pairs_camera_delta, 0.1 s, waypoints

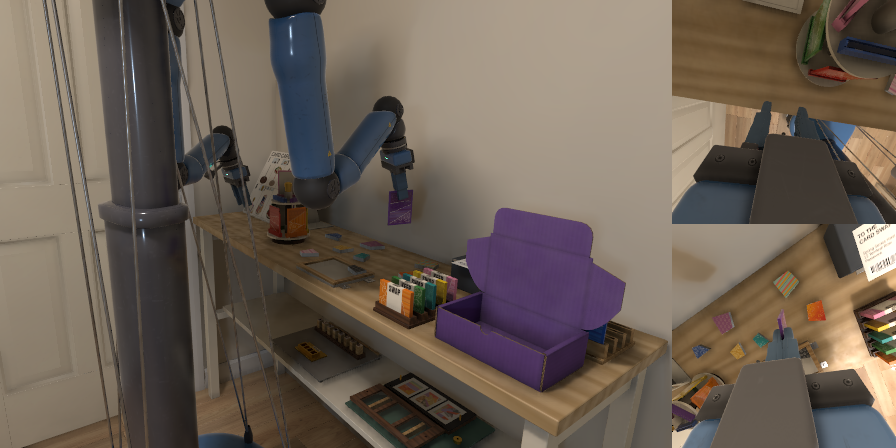R 177 -81 1190, 21 91 37, 30 30 -91, 3. L -309 -75 1486, 22 89 40, 59 21 -78, 36. Base. Camera 1253, 2 -97 -23

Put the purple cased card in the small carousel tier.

R: position x=-62 y=-23 z=+58 rotation rx=-0.3 ry=-10.6 rz=-3.3 grip=-2 | L: position x=-1 y=-1 z=+0 rotation rx=-0.1 ry=-0.5 rz=-0.1 | base forward=+0 left=+1 turn_left=+0.0
